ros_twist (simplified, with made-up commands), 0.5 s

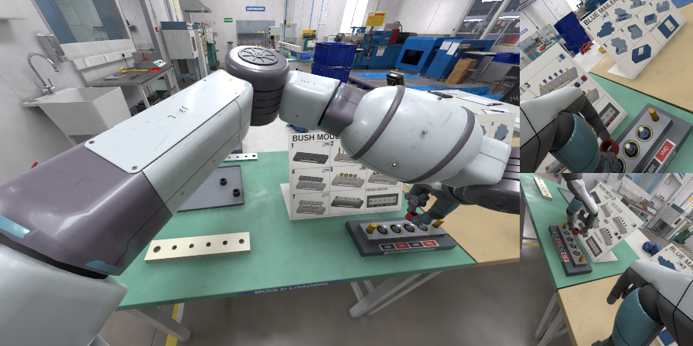R 777 -586 1034, 0 1 -100, 35 94 1, 45, tips 21 13 153, 21 103 155, 9 54 93. L 690 -228 972, 0 0 -100, -98 -17 0, 9, tips 22 -37 152, 23 -78 154, 9 -56 79. Base. Head 26 39. Camera 221 37 1375, 70 33 -64, 43 -90 0

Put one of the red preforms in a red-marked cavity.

right_twist: {linear: {x: 0.000, y: 0.000, z: 0.000}, angular: {x: 0.00, y: 0.00, z: 0.00}}
right_gripper: {position: 0.045}
right_thumb: {thumb_x: 0.000, thumb_y: 0.000, thumb_z: 0.000}
right_index: {index_x: 0.000, index_y: 0.000, index_z: 0.000}
right_middle: {middle_x: 0.000, middle_y: 0.000, middle_z: 0.000}
left_twist: {linear: {x: 0.056, y: -0.098, z: -0.040}, angular: {x: 0.00, y: 0.01, z: 0.05}}
left_gripper: {position: 0.000}
left_thumb: {thumb_x: 0.000, thumb_y: 0.000, thumb_z: 0.000}
left_index: {index_x: 0.000, index_y: 0.000, index_z: 0.000}
left_middle: {middle_x: 0.000, middle_y: 0.000, middle_z: 0.000}
cmd_vel: {linear: {x: 0.000, y: 0.000}, angular: {z: 0.000}}
head: {pan: 0.00, tilt: 0.00}
